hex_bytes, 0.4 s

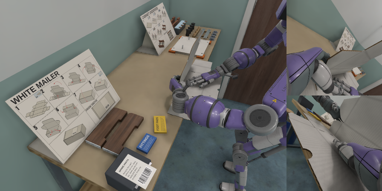R 348 700 906, -34 94 -7, -91 -35 -21, 30, tips 55 104 74, 27 144 96, 4 154 102, -18 144 98. L 214 553 797, 70 20 69, 71 -7 -70, 61, tips 15 -8 125, 21 -83 125, 5 -85 125, -12 -86 122. Base. Camera 1455, 0 63 77, 100 1 0

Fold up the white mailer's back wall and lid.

800800800800800800D788008008008007FA7F680080080080480E7F362A9E391982B58EA6A5CB8008008008007DA7FF800800800800800800800800800
